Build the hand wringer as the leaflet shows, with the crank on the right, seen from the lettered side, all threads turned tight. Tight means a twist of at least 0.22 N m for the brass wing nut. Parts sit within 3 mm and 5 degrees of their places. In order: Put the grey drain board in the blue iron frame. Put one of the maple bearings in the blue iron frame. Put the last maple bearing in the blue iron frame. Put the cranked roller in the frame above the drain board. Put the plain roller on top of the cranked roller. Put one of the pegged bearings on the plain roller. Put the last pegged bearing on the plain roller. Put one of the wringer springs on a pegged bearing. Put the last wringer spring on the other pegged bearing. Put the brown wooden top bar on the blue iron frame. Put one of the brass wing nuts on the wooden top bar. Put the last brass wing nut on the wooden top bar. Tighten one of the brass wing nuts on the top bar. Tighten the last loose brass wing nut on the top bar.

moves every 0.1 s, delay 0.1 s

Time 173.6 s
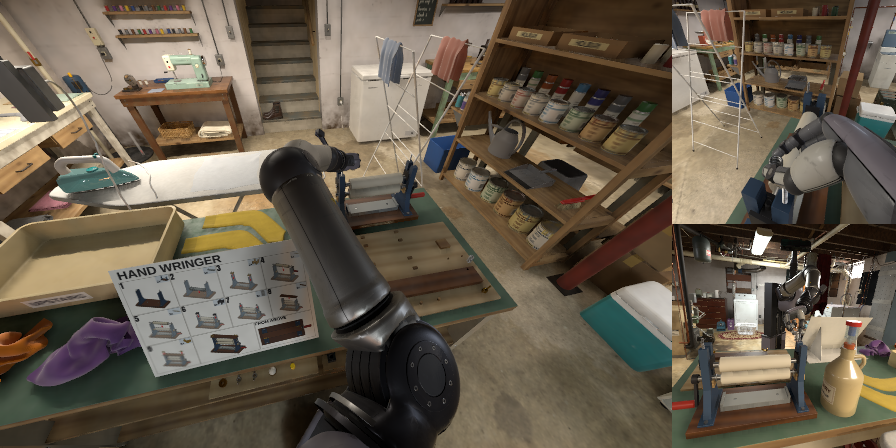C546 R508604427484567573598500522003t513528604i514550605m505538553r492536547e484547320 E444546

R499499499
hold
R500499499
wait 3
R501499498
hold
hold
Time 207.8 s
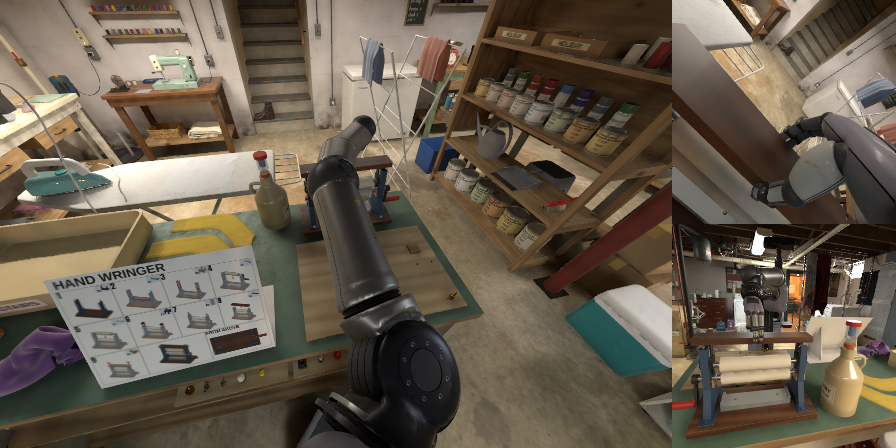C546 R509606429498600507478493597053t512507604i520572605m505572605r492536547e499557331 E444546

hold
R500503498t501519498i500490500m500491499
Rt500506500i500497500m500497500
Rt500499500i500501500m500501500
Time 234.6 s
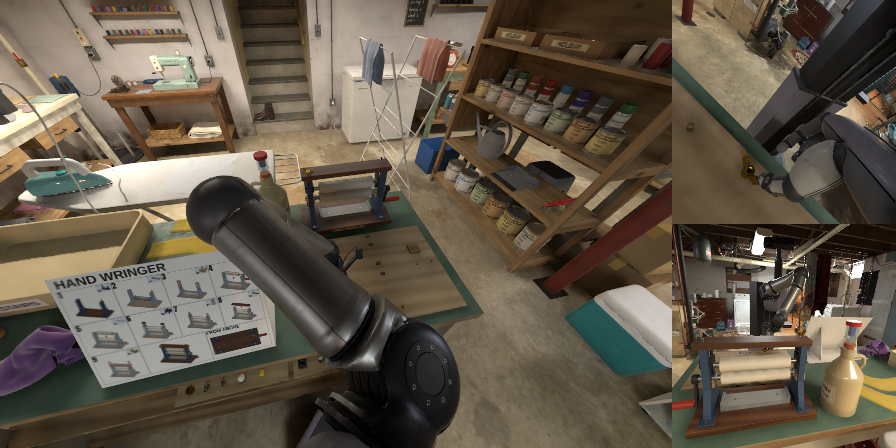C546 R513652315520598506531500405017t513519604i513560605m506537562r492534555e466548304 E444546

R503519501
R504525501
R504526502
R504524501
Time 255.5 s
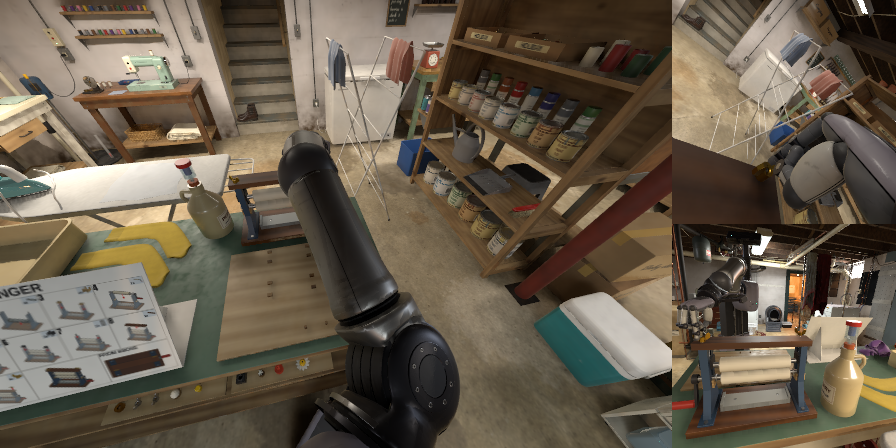C546 R486604431499594534523467592000t517537567i515538604m505536563r492534556e490547324 E444546

R504498483i499504501
R499498483
R496498484
R492499487i500501500
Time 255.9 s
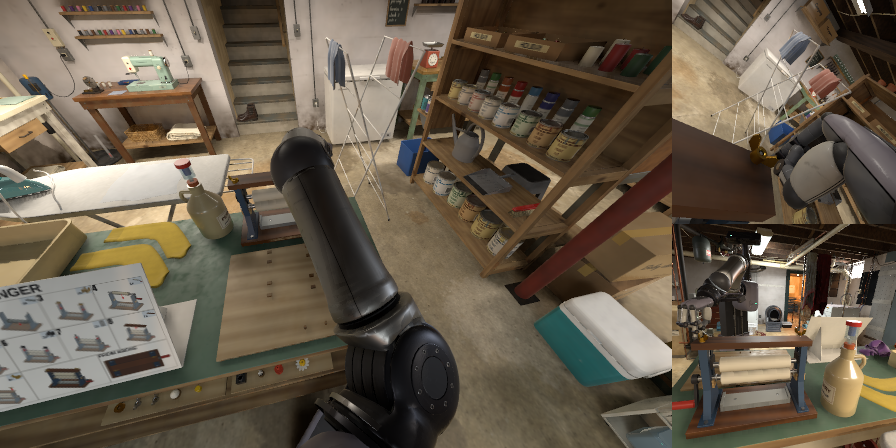C546 R488604427499594533523468592000t517537567i514542605m505536563r492534556e488543321 E444546

R489499490
R486499494i500499500
R485499497
R485499501
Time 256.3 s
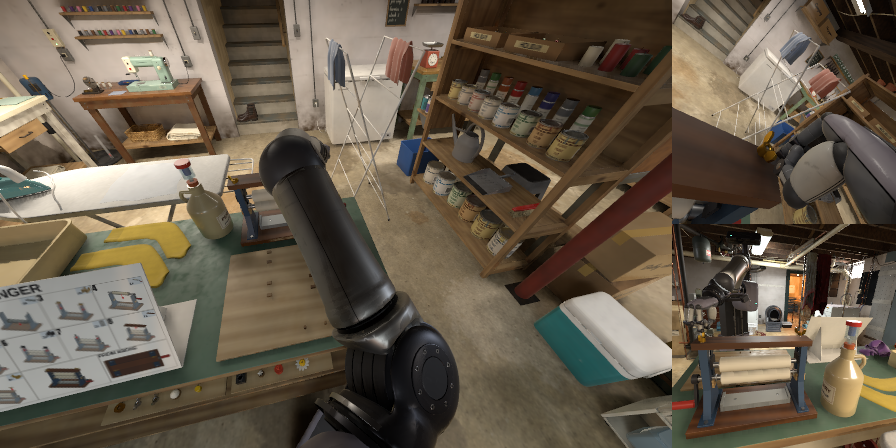C546 R485604425499594533523468592000t517537567i514542605m505536563r492534556e485542319 E444546

R485499505
R486499509i500498500
R488499512
R491499513
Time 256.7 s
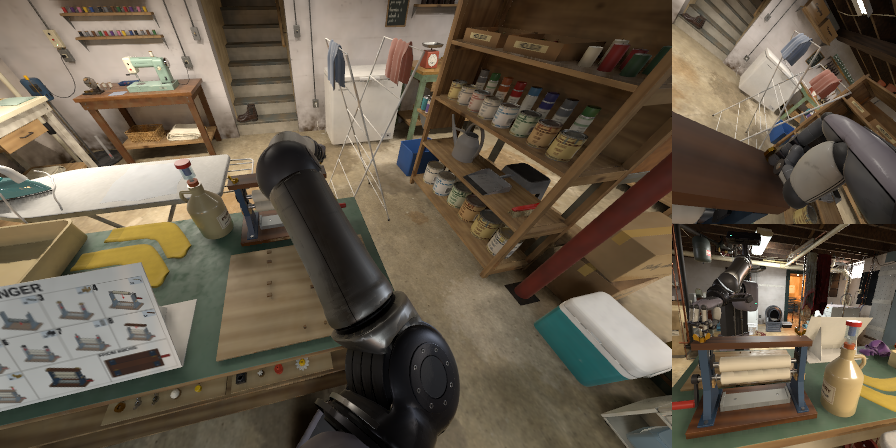C546 R481604426500594533523468592000t517537567i514540604m505536563r492534556e483544320 E444546

R496499514
R502499513
R507499512i499504502
R508500509
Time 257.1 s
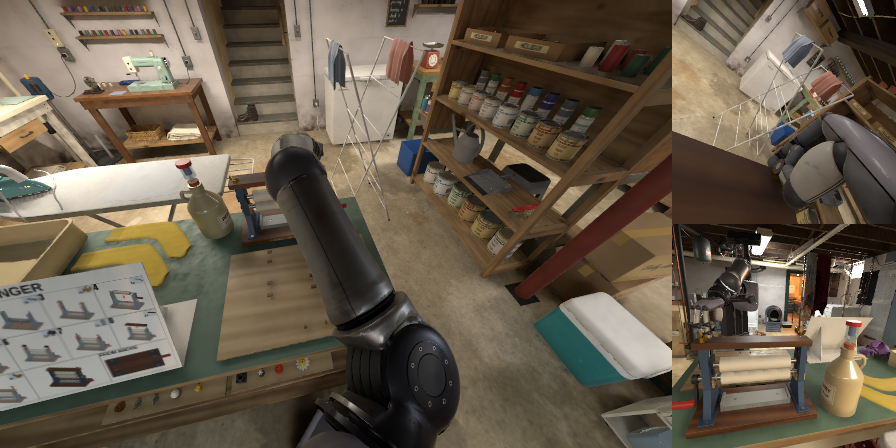C546 R480604430500594533523468592000t517537567i515537603m505536563r492534556e486548323 E444546

R507500506i499505502
hold
Ri499504501
Ri499504501
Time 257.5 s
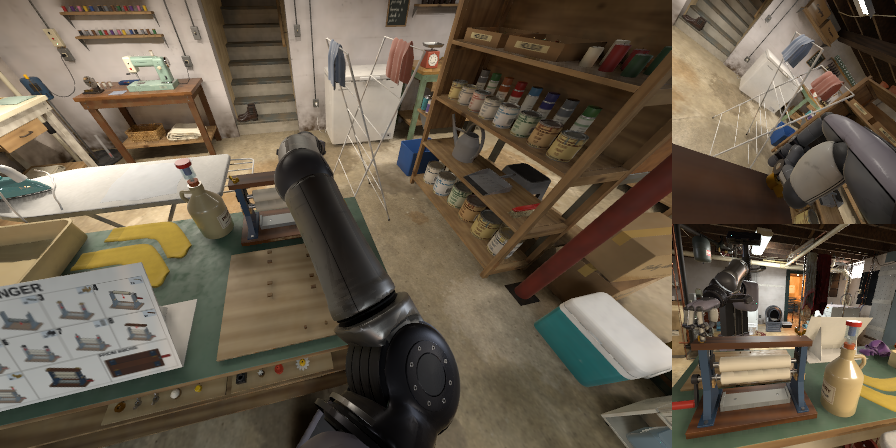C546 R482604432499594533523468592000t517537567i515539604m505536563r492534556e488550324 E444546

Ri499504501
hold
R503498499
R507498499i499505502
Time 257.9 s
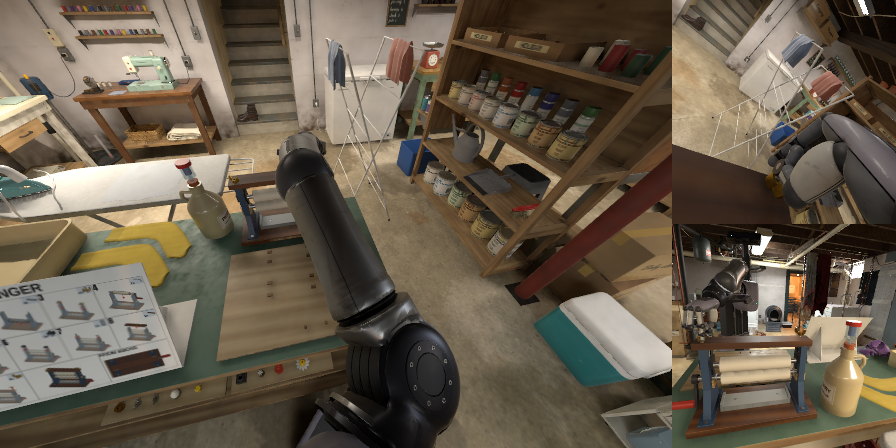C546 R482604433499594533523468592000t517537567i515539604m505536563r492534556e488550325 E444546

R511499498
R514499496i499506502
R514499494
R513499491i499503501
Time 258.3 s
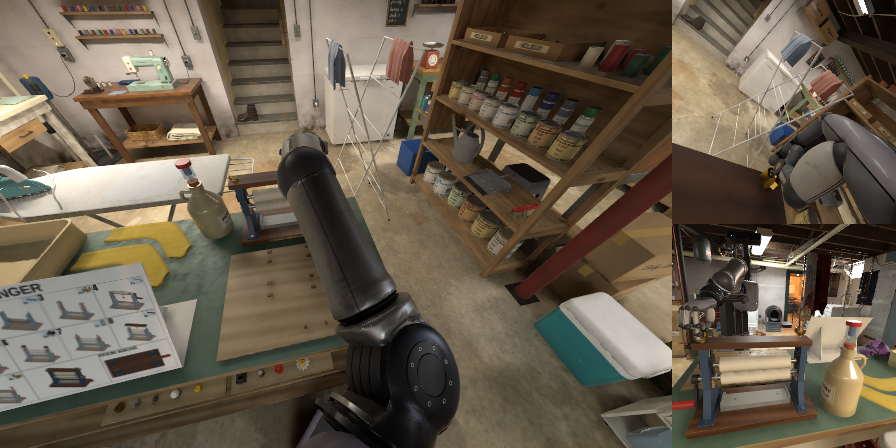C546 R484604432499594533523468592000t517537567i514541605m505536563r492534556e489549325 E444546

R511499489i499502500
R508499486
R504499485
R500499484i500499500
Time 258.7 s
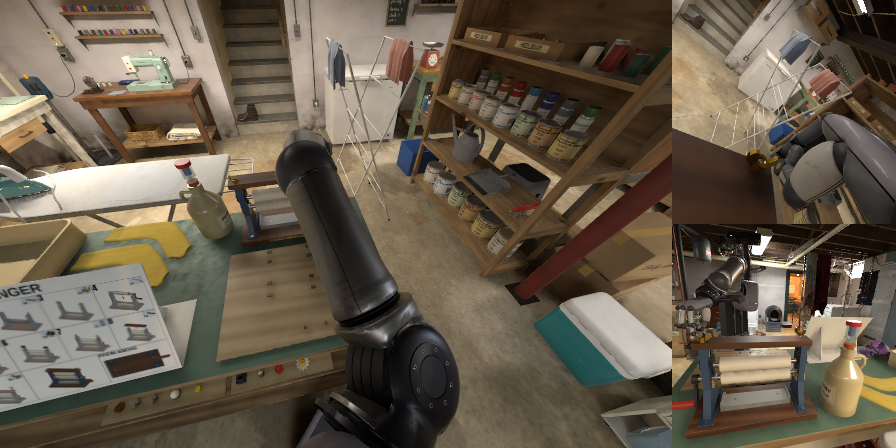C546 R488604430499594534523468592000t517537567i514544606m505536563r492534556e489545323 E444546

R496499484i500498499
R492498486
R489498489i500498499
R486498493i500497499
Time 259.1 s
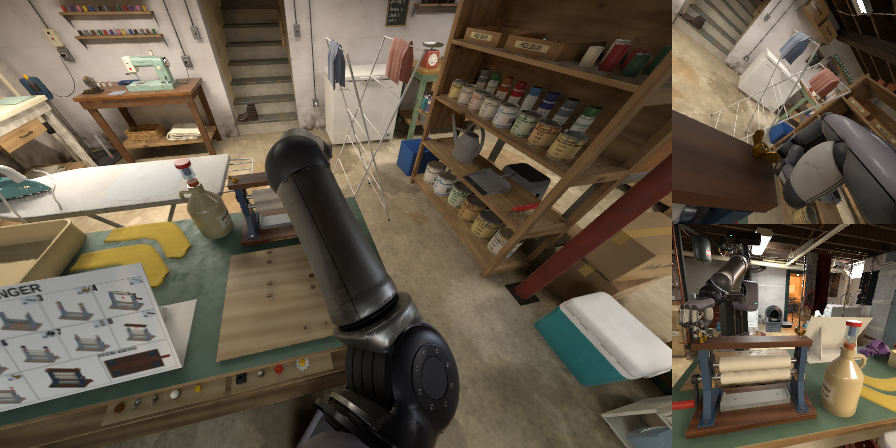C546 R487604426500594533523468592000t517537567i514545606m505536563r492534556e486543320 E444546

R485498496i500495499
R484498500i501495499
R484498504i501495499
R485498508i501496499
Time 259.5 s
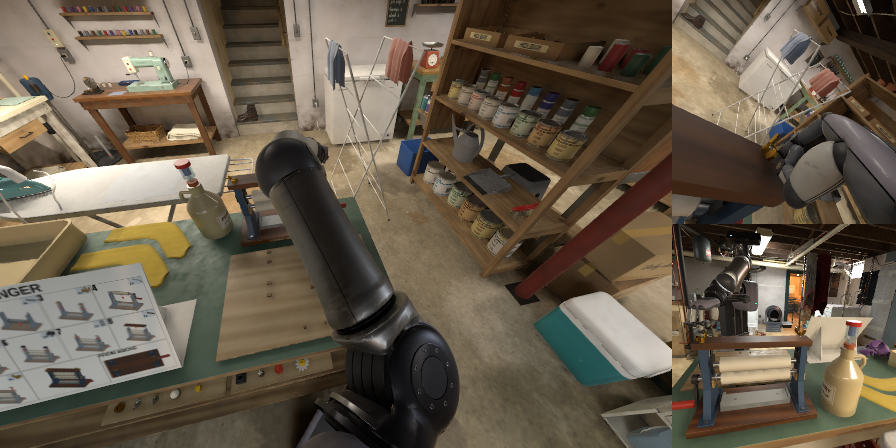C546 R484604424500594533523468592000t517537567i514543606m505536563r492534556e483543319 E444546

R488499511i501495498
R490499513
R494499514
R500500514i499503501
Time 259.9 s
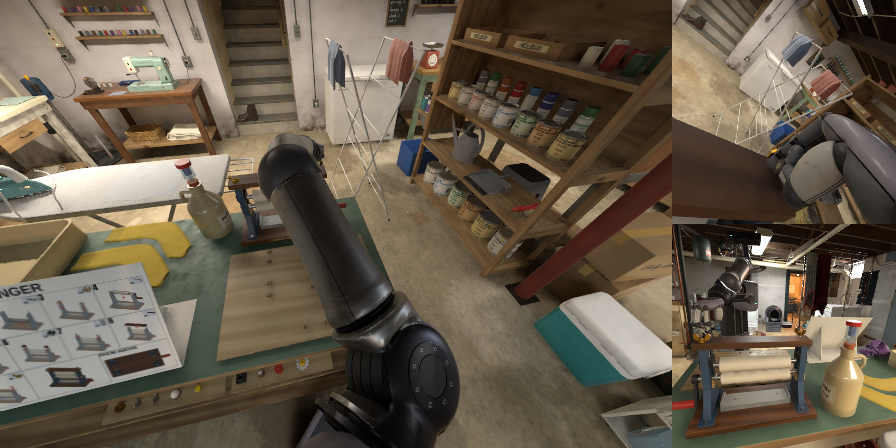C546 R480604427500594533523468592000t517537567i515535603m505536563r492534556e484546321 E444546

R505500513
R509500511i499505502
R512500507i499506502
R514500504
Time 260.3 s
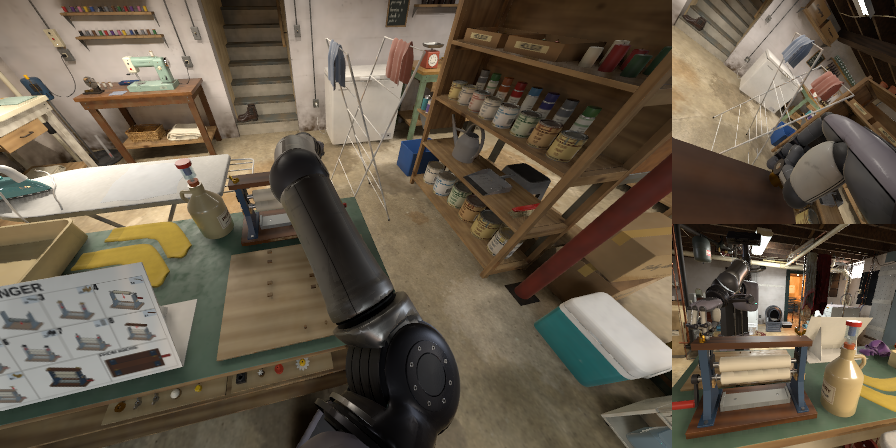C546 R481604432499594533523468592000t517537567i516534602m505536563r492534556e487549324 E444546

R515499500i499507502
R516499496i498507502
R515499492i499506502
R513499489i498507502
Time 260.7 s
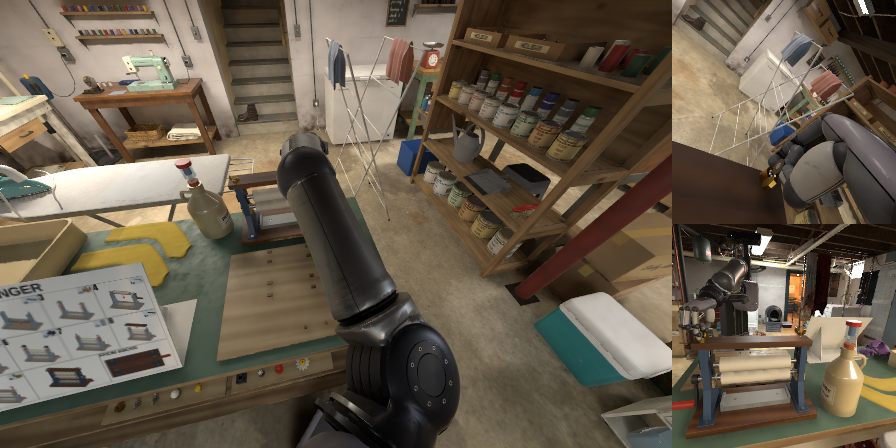C546 R485604432499594534523467592000t517537567i515539603m505536563r492534556e489549324 E444546

R510499487i500500501
R506499485i500497500
R502498484
R498498484
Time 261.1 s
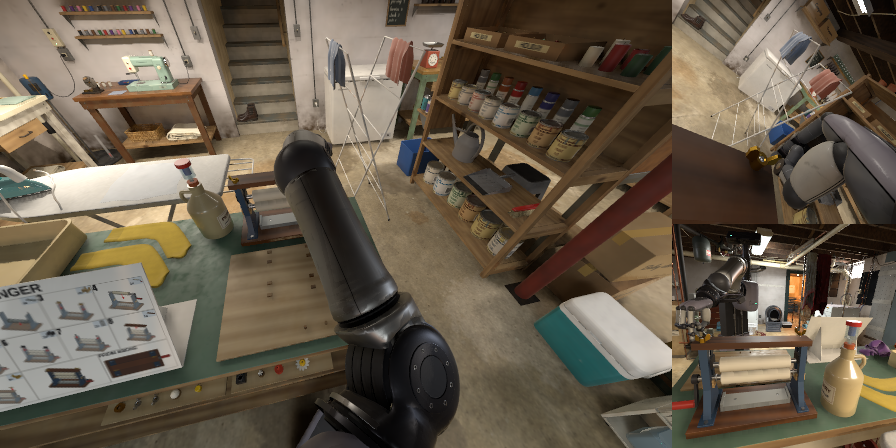C546 R488604429499594534523467592000t517537567i514545606m505536563r492534556e489545322 E444546

R494499485i501493497
R490499488i501493497
R488499491
R486498495i501493497
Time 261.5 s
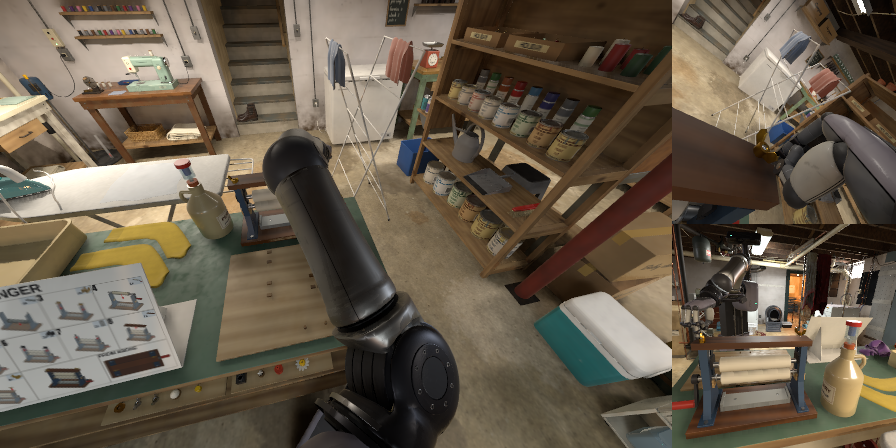C546 R487604425499594533523468592000t517537567i514542605m505536563r492534556e486543319 E444546

R485498498i501493497
R485498502
R486498506i501494498
R488499509i501495498
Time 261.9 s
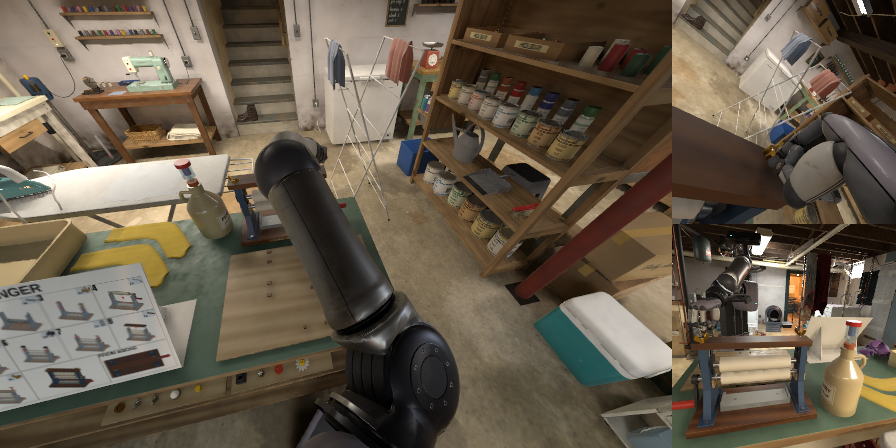C546 R483604425500594533523468592000t517537567i515536603m505536563r492534556e483544318 E444546

R491499511i501495498
R495499512
R499500513i500498499
R504500513
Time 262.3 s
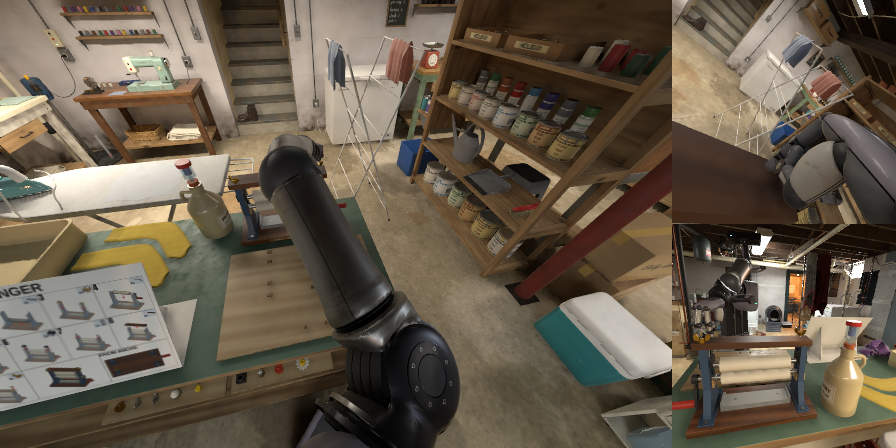C546 R480604428499594533523468592000t517537567i516530600m505536563r492534556e484547321 E444546

R507500511
R508500507i500502501
R508500504
R508500502
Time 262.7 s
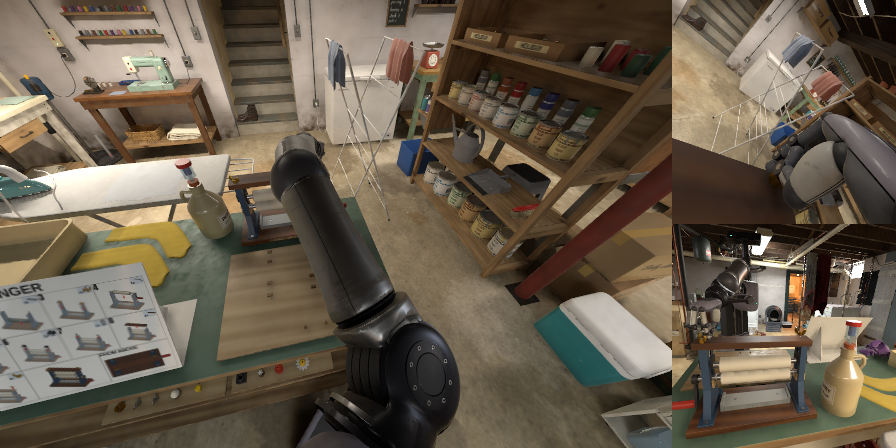C546 R481604432499594533523468592000t517537567i516530600m505536563r492534556e487550324 E444546

R509499501i499503501
R509499499i498504501
R510499498i499503501
R510499497i498503502
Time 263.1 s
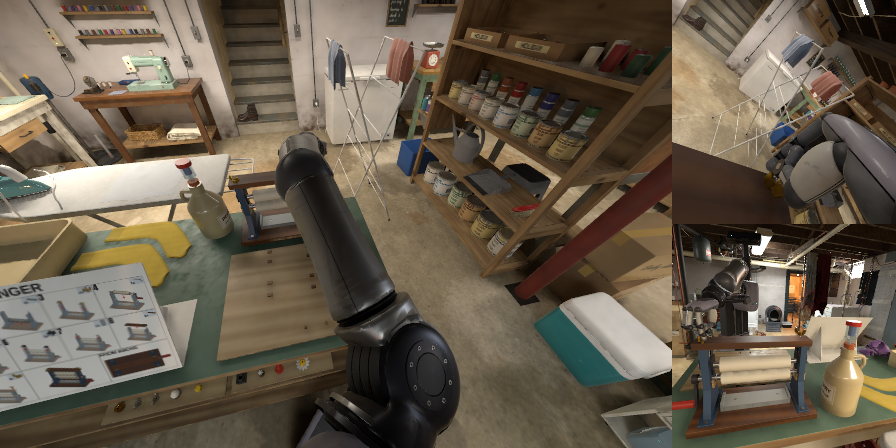C546 R483604433499594534523467592000t517537567i516531600m505536563r492534556e489550324 E444546

R510499497
hold
hold
Ri499501500
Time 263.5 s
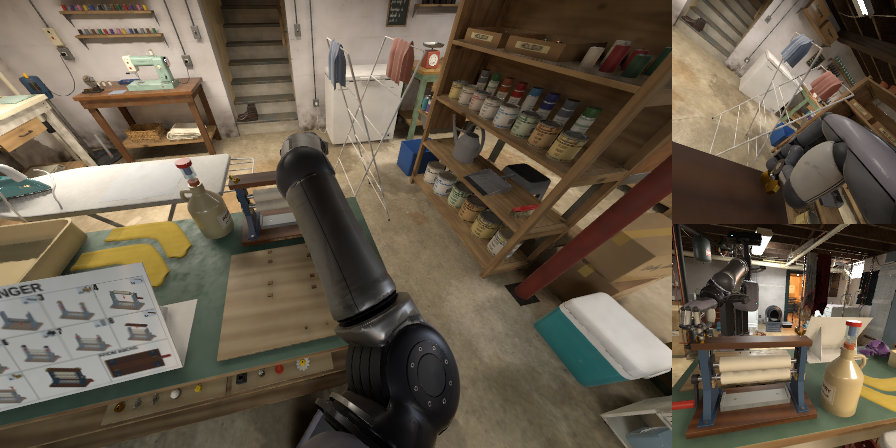C546 R484604432499594534523467592000t517537567i516533602m505536563r492534556e490549324 E444546

Ri499502500
Ri498502501
Ri498504502
R504500498
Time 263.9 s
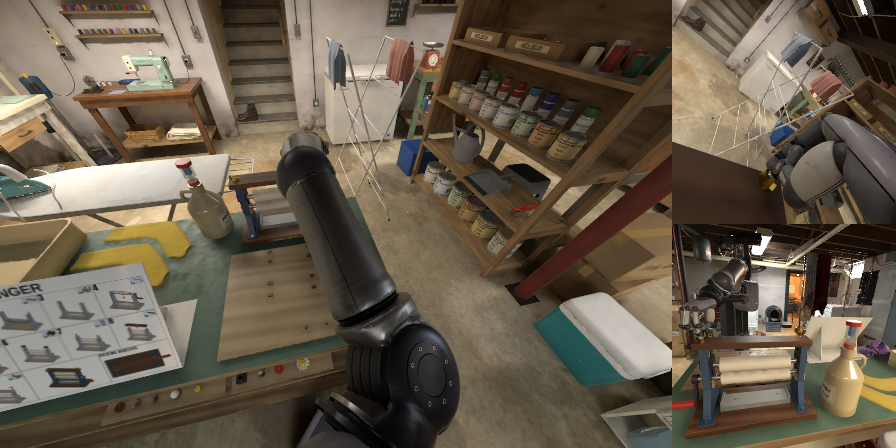C546 R484604432499594534523467592000t517537567i516533601m505536563r492534556e490549324 E444546

R501499499i498503501
R499499501500500500500i497506501
R496499502i497506501
R495499502i496506501
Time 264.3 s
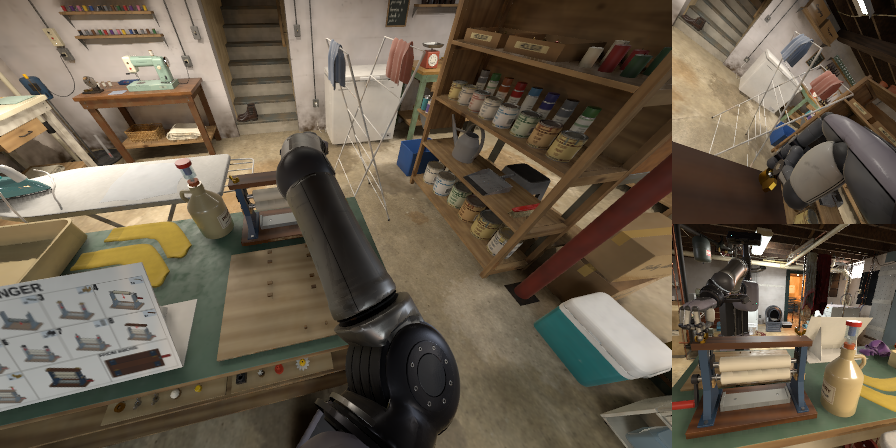C546 R484604433499594534523467592000t517537567i515536603m505536563r492534556e489549325 E444546

R497499500i496506501
R499498498i499502500
R503498497i500501500
R505498496
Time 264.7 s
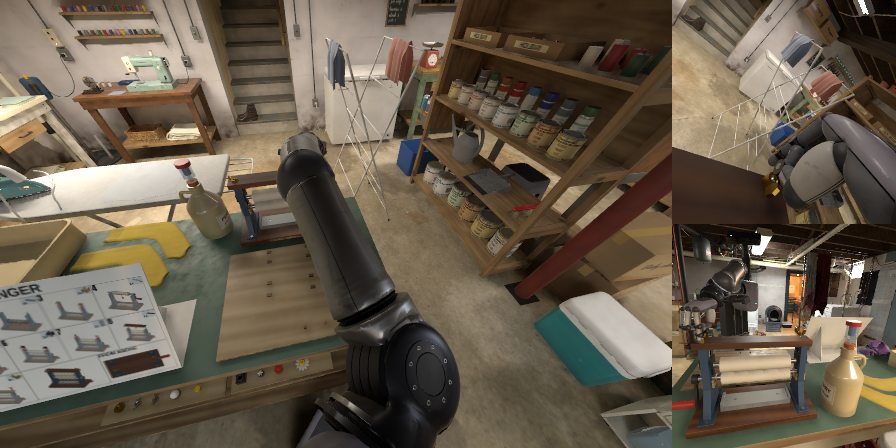C546 R482604433499594534523468592000t517537567i515539604m505536563r492534556e488550325 E444546

R506498496i500501500
R506499497i500501500
R506499497
R507499497
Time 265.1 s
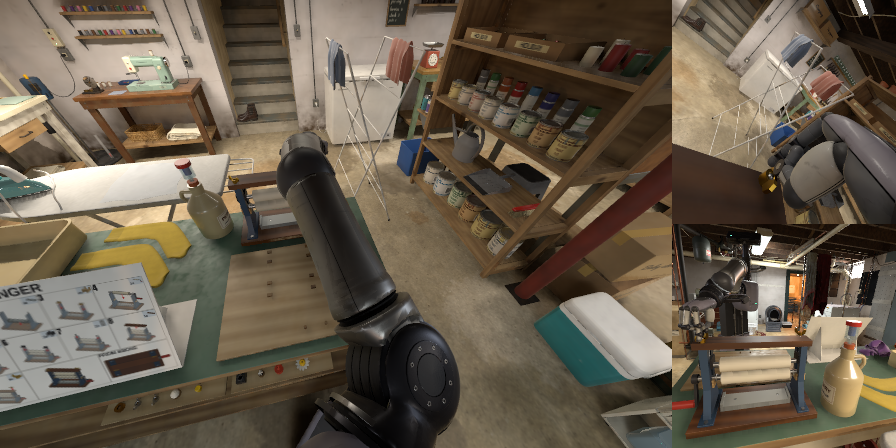C546 R484604433499594534523467592000t517537567i515538604m505536563r492534556e489549324 E444546

Ri499503501
hold
R505499497
hold
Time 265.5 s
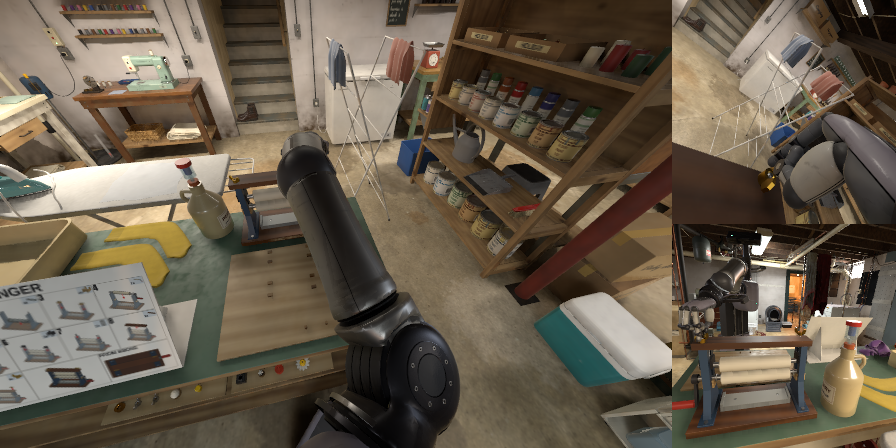C546 R485604432499594534523467592000t517537567i515538604m505536563r492534556e490548324 E444546

Ri499503501
hold
R503499498i499504501
R501499499
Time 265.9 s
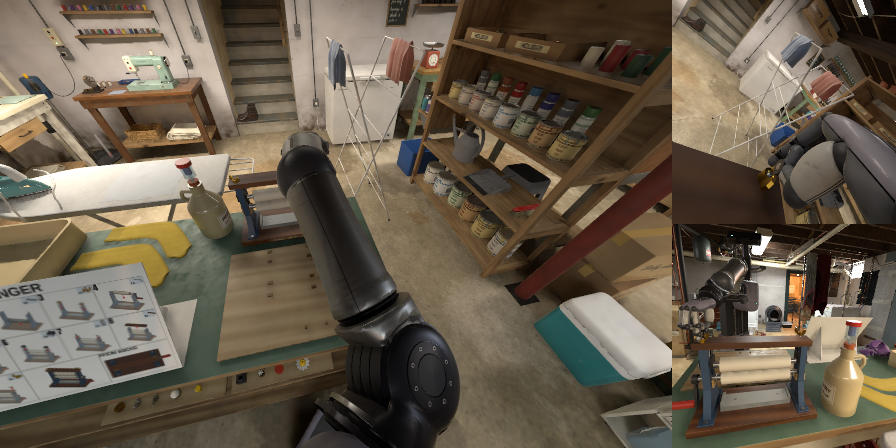C546 R485604432499594534523467592000t517537567i515539604m505536563r492534556e490548324 E444546

R499499501i499504501e504504504
R497498501
R497491501
R497482500i499505501
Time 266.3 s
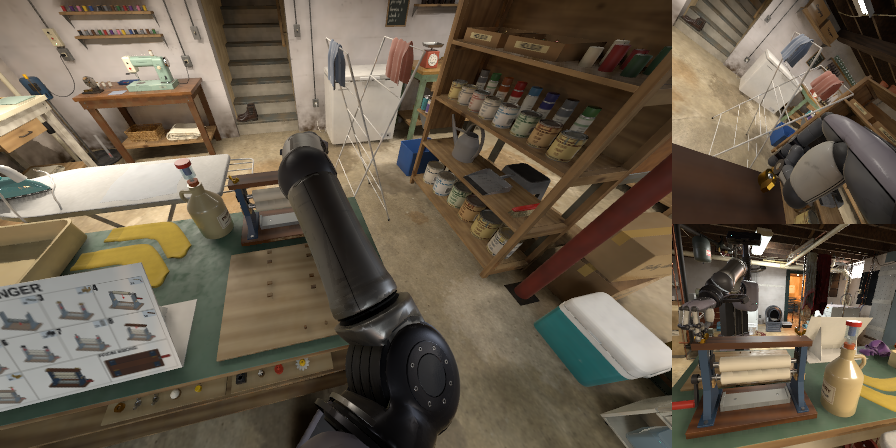C546 R484604433499594534523467592000t517537567i515539604m505536563r492534556e490549325 E444546

R496473499i499504501
R494467497500499500500i500502501
R488468495500498500500i500501500
R479472493500496500500i500499500
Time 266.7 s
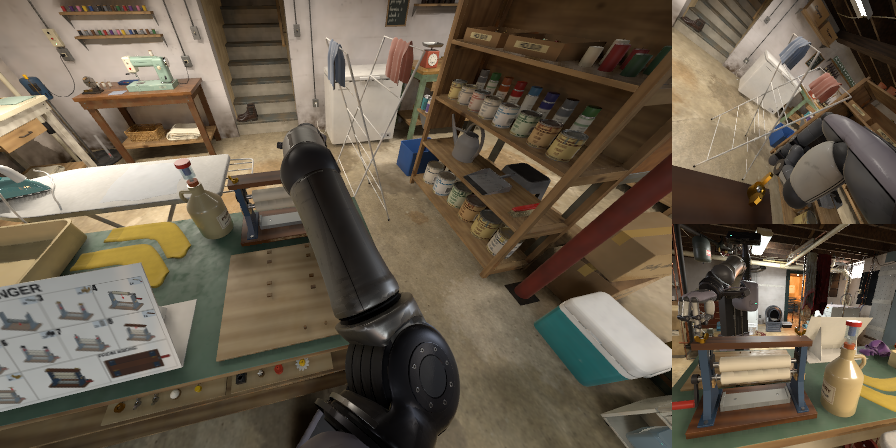C546 R482598433499594534523467592000t517537567i514541605m505536563r492534556e491547324 E444546

R467476489500493500500i500499500
R454479485500490501500
R443483479500488501500
R436487475500487501500
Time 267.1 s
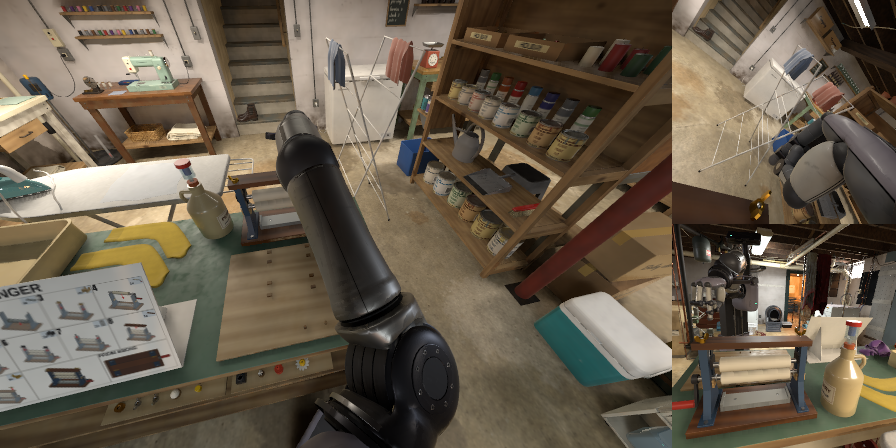C546 R474590431497594533517468593000t517537567i514540605m505536563r492534556e490543322 E444546

R433491472500486500500
R431494469500485500500
R432497466500485500500
R433500464500485500500
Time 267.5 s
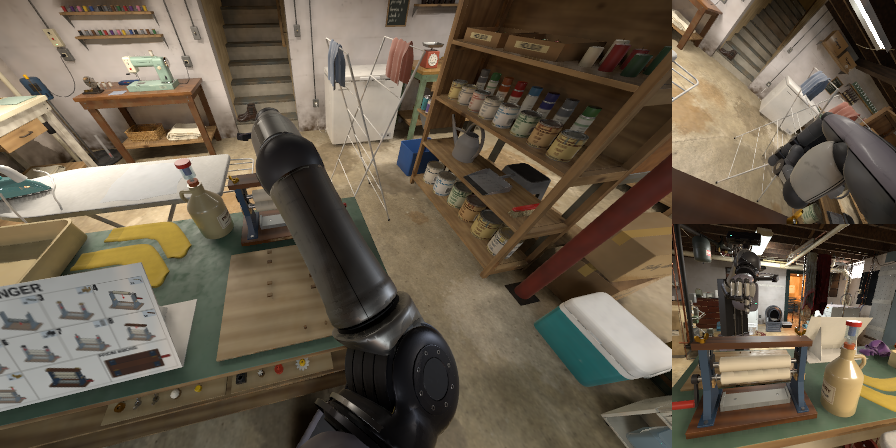C546 R453587423492594532503468595000t517537567i515540604m505536563r492534556e484541317 E444546

R435504461500485500500
R437507460500485500500
R442511461500485500500
R449514463500487500500
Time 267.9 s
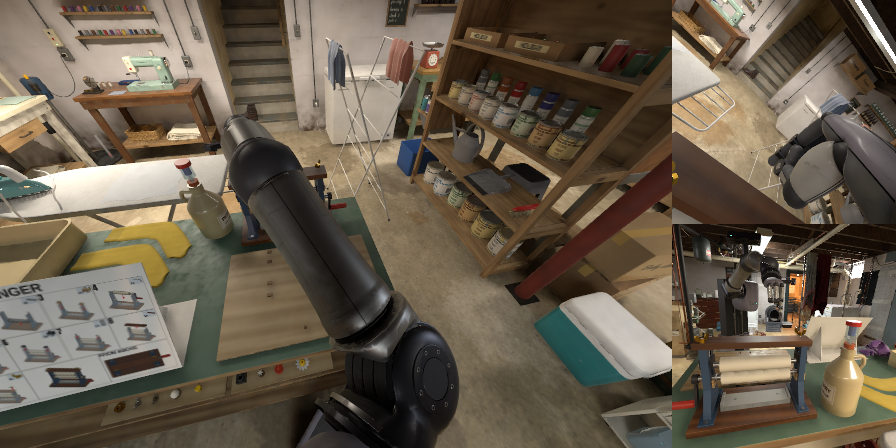C546 R432588412487594531488468594000t517537567i515540604m505536563r492534556e478540312 E444546

R460517469500489500500
R471519476500492500500
R481517484
R490511491
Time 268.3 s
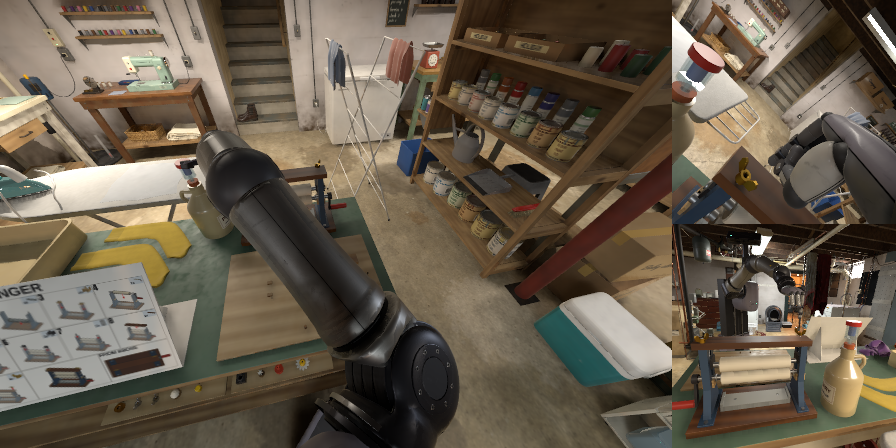C546 R418593402483594529476468591000t517537567i515540604m505536563r492534556e473541307 E444546

hold
hold
hold
hold
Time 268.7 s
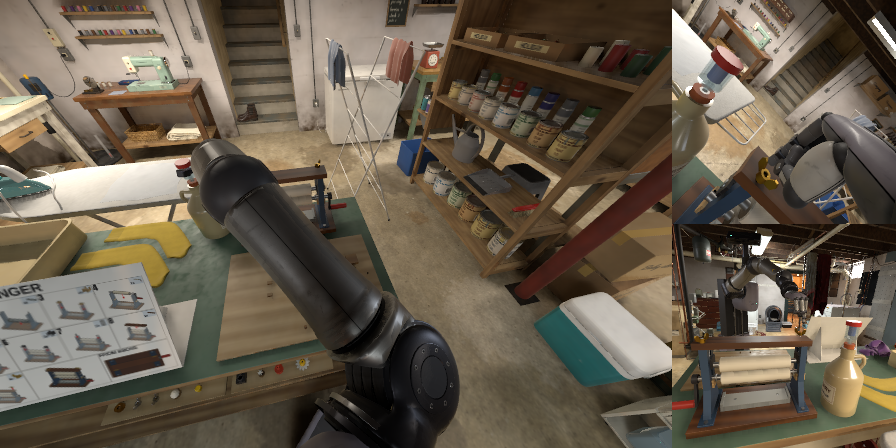C546 R415596400482594528474468591000t517537567i515540604m505536563r492534556e471542307 E444546

R500505498
R500511499
R500515499
R500515499
R500514499
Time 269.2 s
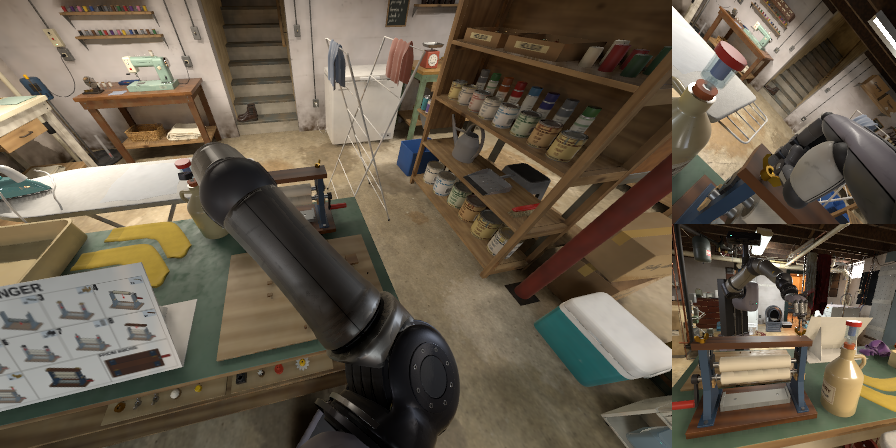C546 R415599400483594528474468591000t517537567i515540604m505536563r492534556e470544307 E444546

R500512499
R497508502
R495504505
R495501509
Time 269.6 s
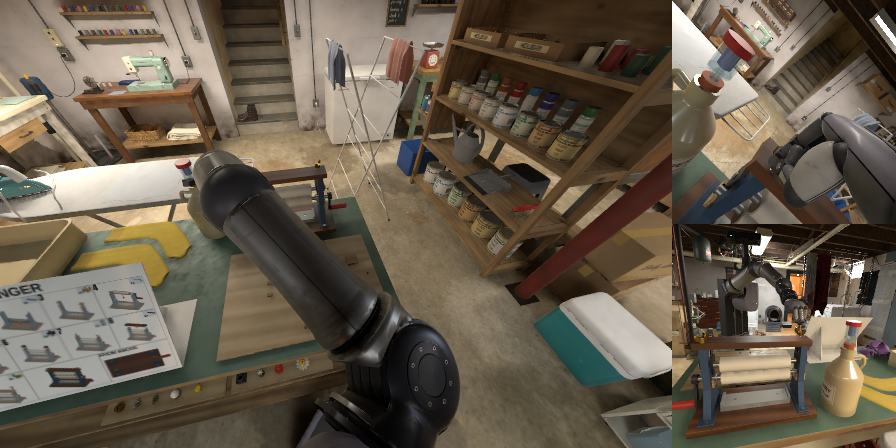C546 R415603400483594528474468591000t517537567i515540604m505536563r492534556e469546307 E444546

R496500511
R499498512
R503499512
R507498511
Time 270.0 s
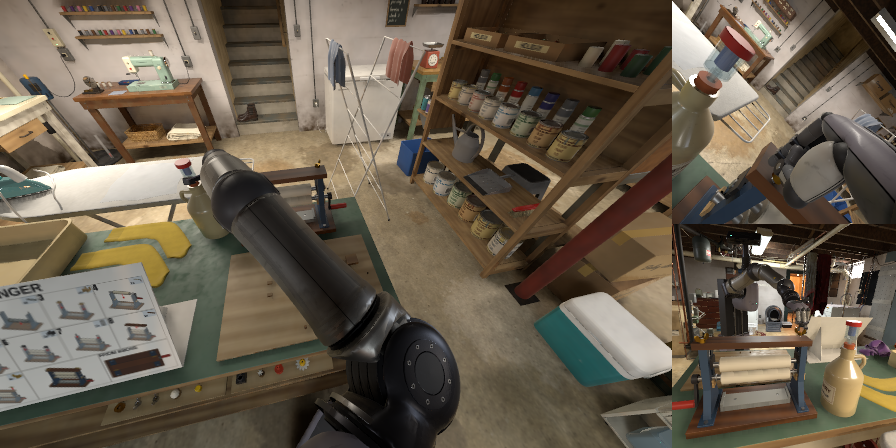C546 R414604404483594528474468591000t517537567i515538604m505536563r492534556e470551311 E444546

R510499509
R513499506
R514499503
R515499500i499503501
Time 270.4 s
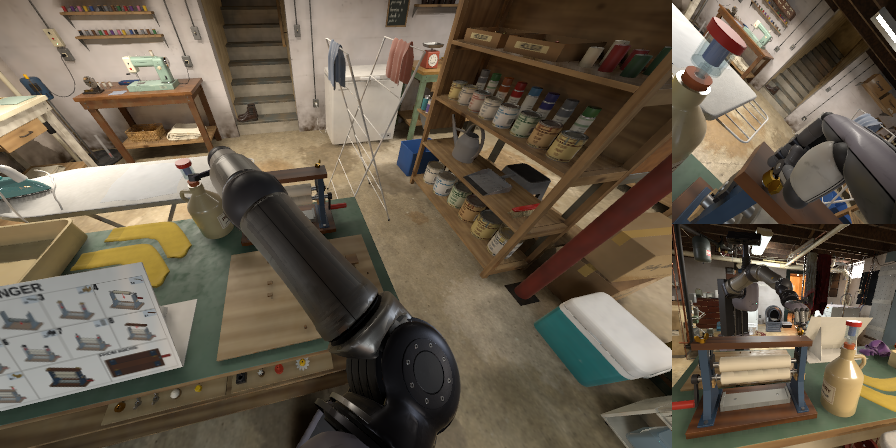C546 R416604407482594528474468591000t517537567i515538604m505536563r492534556e472552313 E444546

R516499497i499504501
R515499494i499504501
R513499491
R510499487i499503501
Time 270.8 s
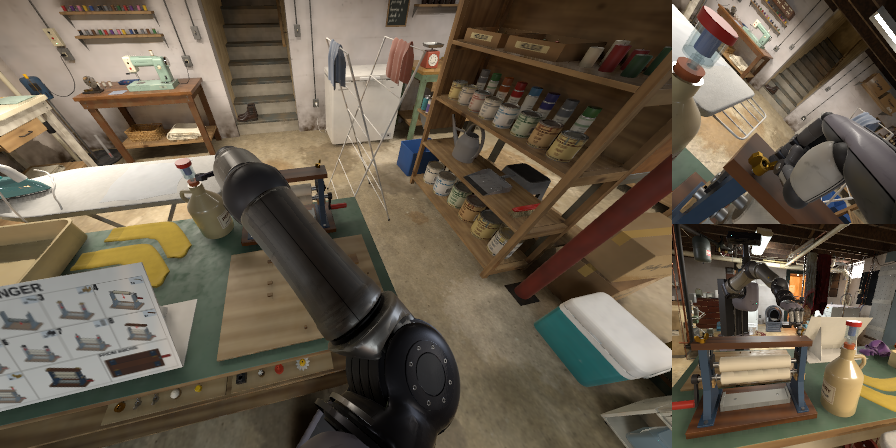C546 R420604407482594529474468591000t517537567i514540605m505536563r492534556e473548313 E444546

R507499485
R503499484
R499499484
R495498486
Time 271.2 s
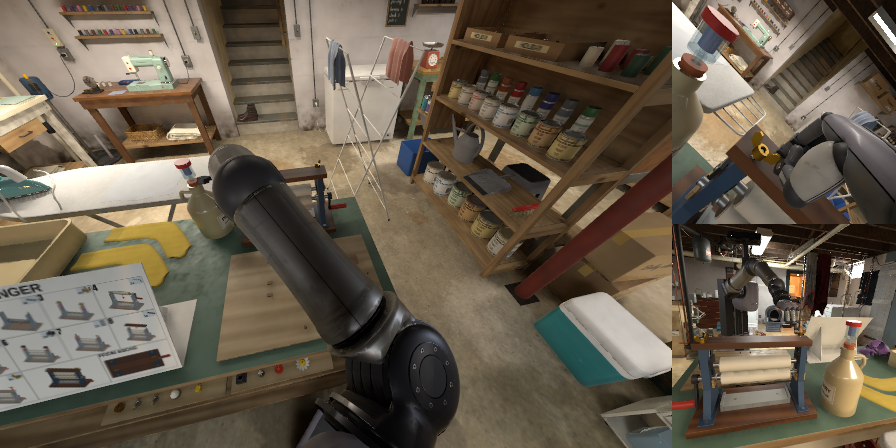C546 R422604403482594529474468591000t517537567i514546606m505536563r492534556e473544309 E444546

R491499487
R488499490i501496499
R486499492500499500500
R483499496i501495498
